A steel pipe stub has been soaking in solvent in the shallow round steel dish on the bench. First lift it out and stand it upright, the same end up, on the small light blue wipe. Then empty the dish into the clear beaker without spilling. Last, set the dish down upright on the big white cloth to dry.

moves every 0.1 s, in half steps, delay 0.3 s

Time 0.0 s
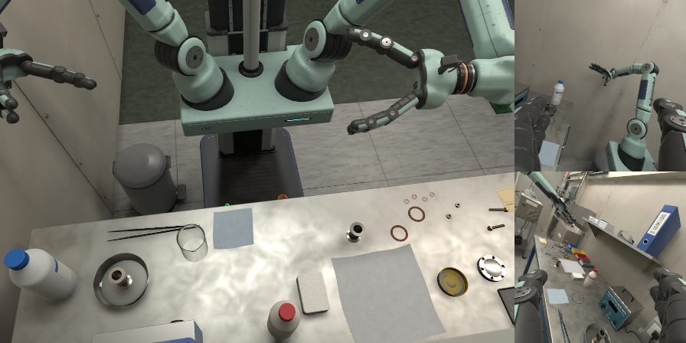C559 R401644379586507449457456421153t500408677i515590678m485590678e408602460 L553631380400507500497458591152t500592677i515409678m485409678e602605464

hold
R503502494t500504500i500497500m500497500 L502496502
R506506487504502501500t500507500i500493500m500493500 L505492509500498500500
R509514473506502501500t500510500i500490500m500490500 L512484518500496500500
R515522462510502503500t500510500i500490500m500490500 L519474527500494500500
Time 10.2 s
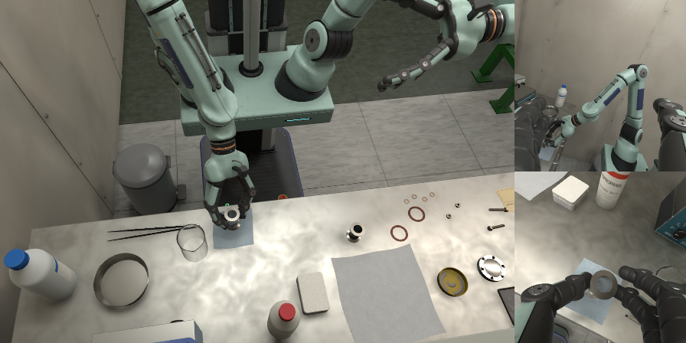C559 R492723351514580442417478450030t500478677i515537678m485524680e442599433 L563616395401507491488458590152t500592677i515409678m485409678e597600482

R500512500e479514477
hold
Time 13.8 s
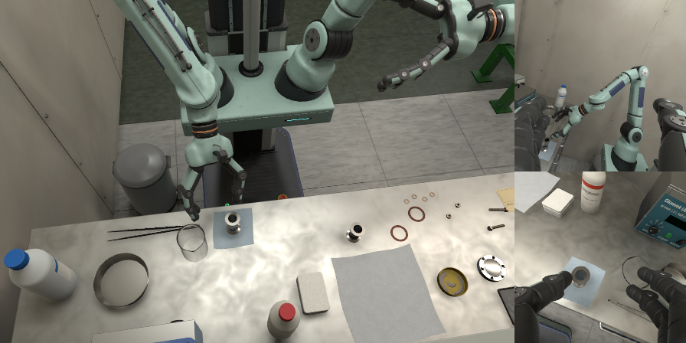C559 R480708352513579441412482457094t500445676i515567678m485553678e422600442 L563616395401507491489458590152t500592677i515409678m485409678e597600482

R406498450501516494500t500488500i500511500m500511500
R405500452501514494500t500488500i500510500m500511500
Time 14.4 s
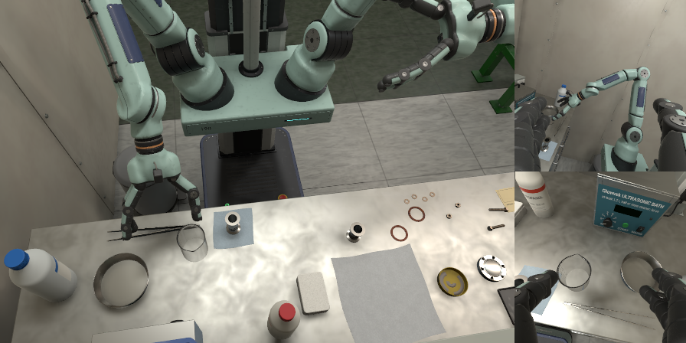C559 R450705337511580441405491471137t500423677i515590678m485575678e416600447 L563616395401507491488458590152t500592677i515409678m485409678e597600482

R419518455501514492500
R436528462501512494500
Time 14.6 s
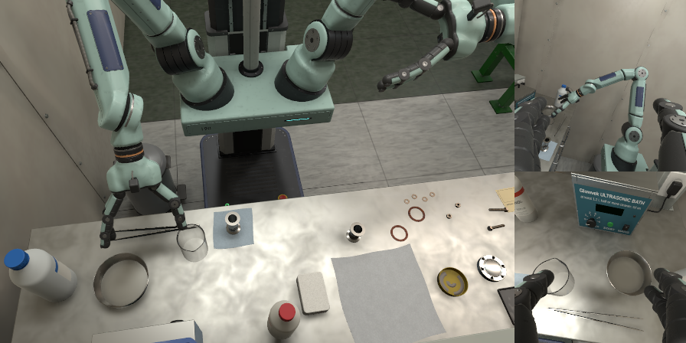C559 R439706331510580440403494476147t500417677i515591678m485582678e415601445 L563616395401507491488458590152t500592677i515409678m485409678e597600482

R453534470499510496500
R476532483498506498500
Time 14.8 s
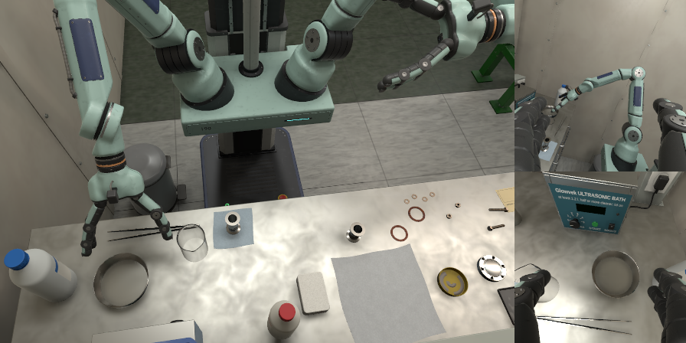C559 R430707326509580441402497481153t500412677i515591678m485587678e413603442 L563616395401507491488458590152t500592677i515409678m485409678e597600482

R491524493
R496512498500502500500
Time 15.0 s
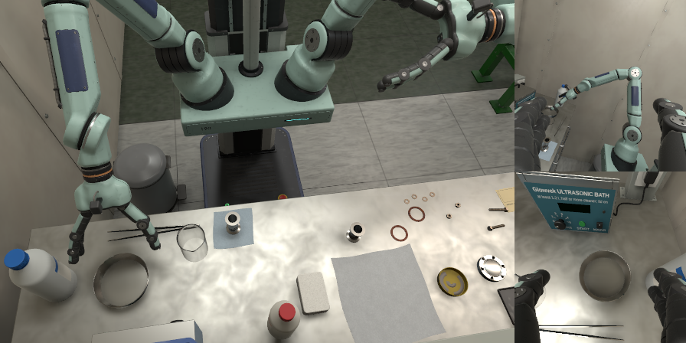C559 R424711322508580441401499485153t500412677i515591678m485587678e411605438 L563616395401507491488458590152t500592677i515409678m485409678e597600482

R500504500
hold
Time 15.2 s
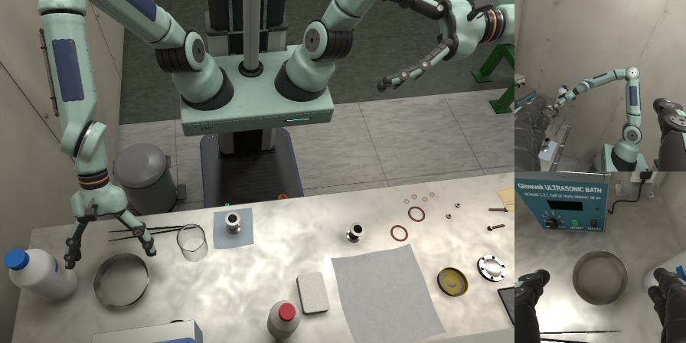C559 R422714320508580440401500487153t500412677i515591678m485587678e410606435 L563616395401507491488458590152t500592677i515409678m485409678e597600482

hold
R500508498i500499500
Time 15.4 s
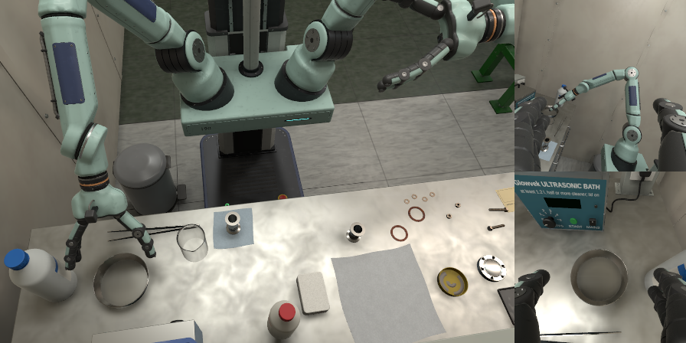C559 R422715320508580440401500488153t500412677i515591678m485587678e410607433 L563616395401507491488458590152t500592677i515409678m485409678e597600482

R501522492i500498500
R502542484i500498500
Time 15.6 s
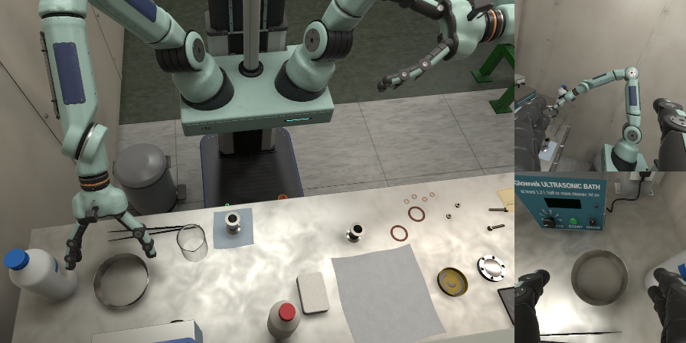C559 R422715320508580440401500488153t500412677i515591678m485587678e410607433 L563616395401507491489458590152t500592677i515409678m485409678e597600482

R503554480i500498500
R503560478i500498500
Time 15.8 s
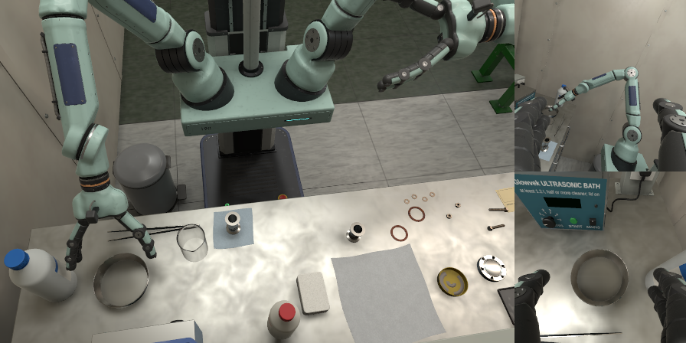C559 R422716320508580440401500488153t500412677i515590678m485587678e410607433 L563616395401507491489458590152t500592677i515409678m485409678e597600482

R503558480
R502550484
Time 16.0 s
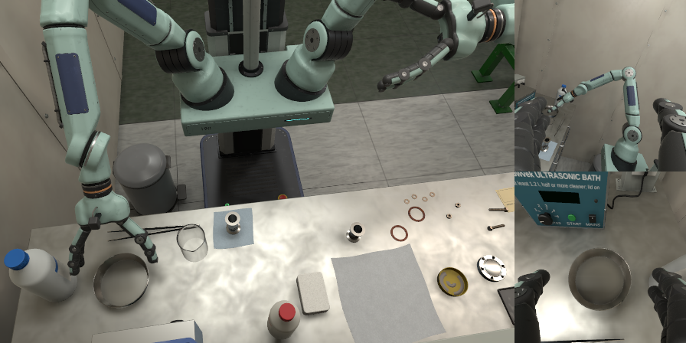C559 R422722318508580440401500488153t500412677i515588678m485587678e411608429 L563616395401507491488458590152t500592677i515409678m485409678e597600482

R500538488
R501524490
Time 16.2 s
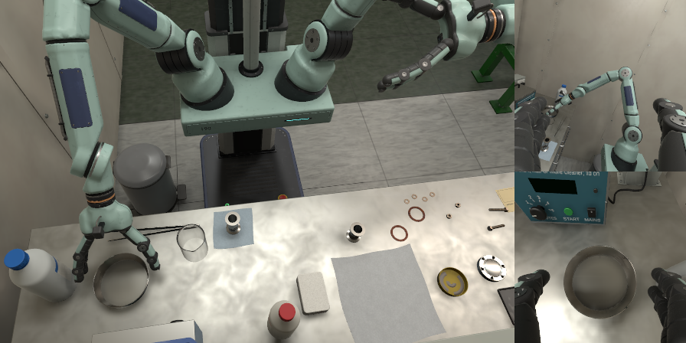C559 R423728316508580440401500488153t500412677i515587679m485587678e412611423 L563616395401507491488458590152t500592677i515409678m485409678e597600482

R501516494
hold
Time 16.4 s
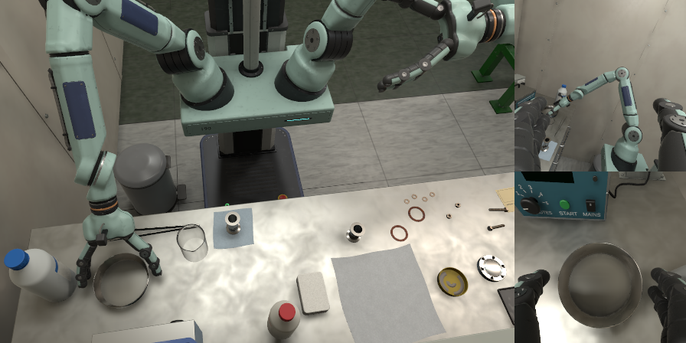C559 R423733314508580440401500487153t500412677i515587679m485587678e413613418 L563616395401507491488458590152t500592677i515409678m485409678e597600482

R500502500
hold
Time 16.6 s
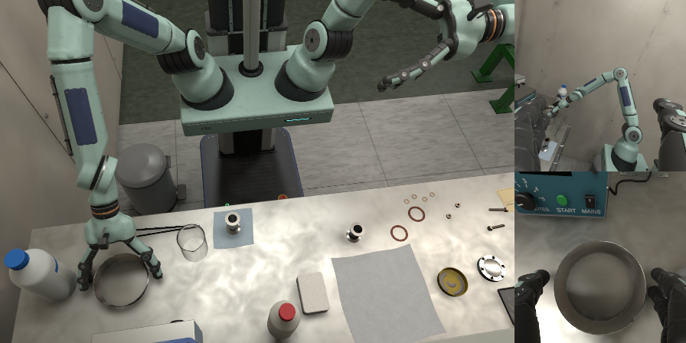C559 R423736313508580440401500488153t500412677i515587679m485587678e414615416 L563616395401507491488458590152t500592677i515409678m485409678e597600482

hold
Rt500502500i500499500m500499500
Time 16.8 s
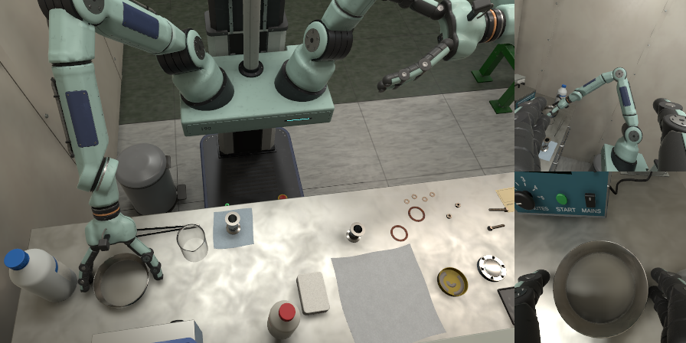C559 R423736313508580440401500488153t500412677i515587679m485587678e414615415 L563616395401507491489458590152t500592677i515409678m485409678e597600482

Rt500505500i500496500m500496500
hold
Rt500504500i500497500m500496500
Rt500503500i500497500m500496500
Ri500497500
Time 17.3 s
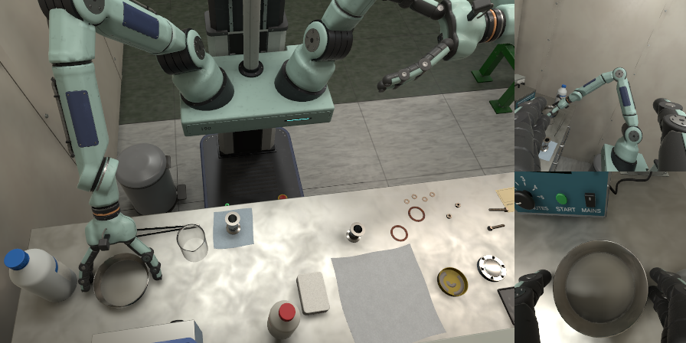C559 R423736313508580440401500488145t500416677i515583679m485583679e414615415 L563616395401507491489458590152t500592677i515409678m485409678e597600482

Rt500502499i500497499m500497499
Rt500503499i500497499m500497499
Rt500503500i500497500m500496500
Rt500503500i500495500m500495500
Rt500503500i500495500m500495500
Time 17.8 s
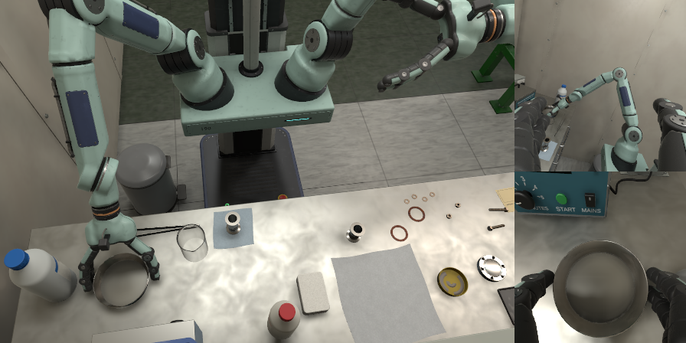C559 R423736313508580440401500488135t500420676i515578678m485577678e414615415 L563616395401507491489458590152t500592677i515409678m485409678e597600482

Rt500503500i500501500m500495500
Rt500498500i500502500m500495500
Ri500501500m500495500
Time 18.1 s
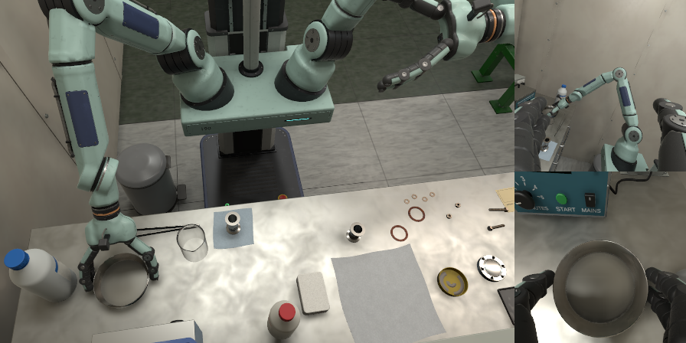C559 R423736313508580440401500488131t500422676i515577678m485575678e414615415 L563616395401507491489458590152t500592677i515409678m485409678e597600482

Rt500505502i500495501m500497501
Rt500515503i500488502m500492502
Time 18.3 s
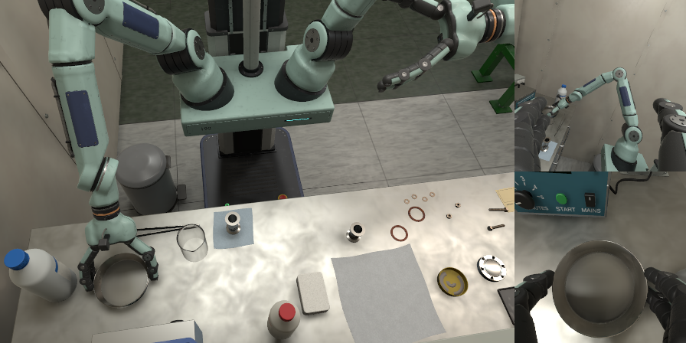C559 R423736313508580440401500488129t500423676i515576678m485572678e414615415 L563616395401507491489458590152t500592677i515409678m485409678e597600482

Rt500523502i500483502m500486501
Rt500522502i500483502m500482501
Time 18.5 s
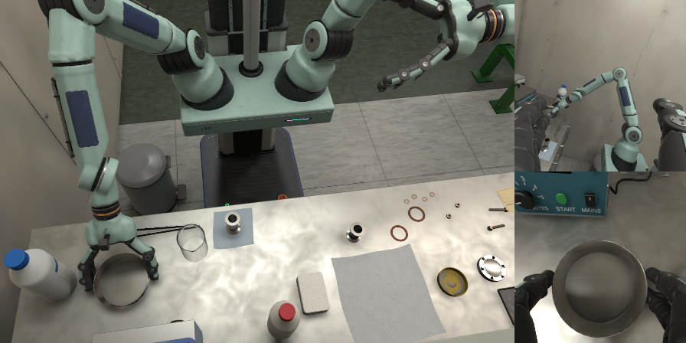C559 R423736313508580440401500488130t500421676i515577678m485570678e414615415 L563616395401507491489458590152t500592677i515409678m485409678e597600482

R498498500i500482502m500482501
R500492500m500482501
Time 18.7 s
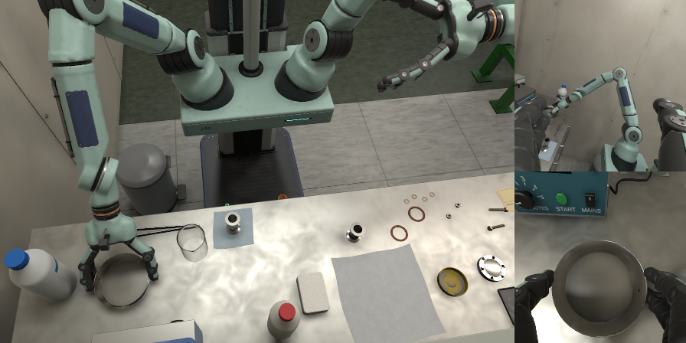C559 R423736313508580440401500488126t500424677i515575678m485570678e414615415 L563616395401507491489458590152t500592677i515409678m485409678e597600482

R500484500
R500472500500498500500
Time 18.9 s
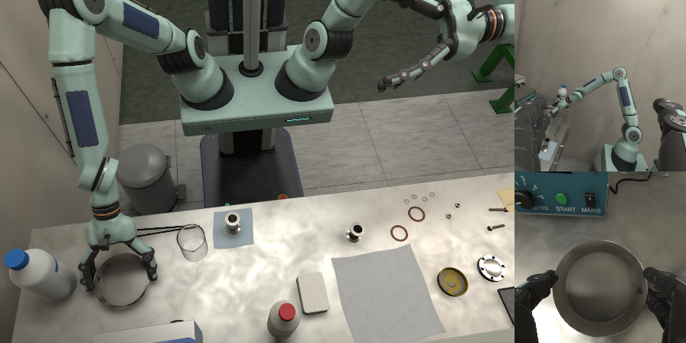C559 R423736313508580440401500488124t500425677i515574678m485570678e414615415 L563616395401507491489458590152t500592677i515409678m485409678e597600482

R500462502
R501448504500496500500
